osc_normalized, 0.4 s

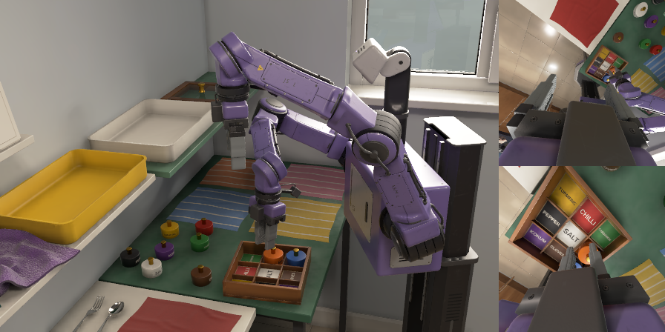R 391 5 877, 9 6 -99, 57 -82 0, 29. L 474 215 1231, 0 0 -100, 0 -100 0, 94. Base. Camera 557 1340 1709, -9 -91 -41, -99 11 -3

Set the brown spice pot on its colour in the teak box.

[0.475, 0.048, -0.015, 0.098, -0.141, -0.035, 0.33, 0.000, 0.000, 0.000, 0.000, 0.000, 0.000, -1.00, 0.000, 0.000, 0.000]
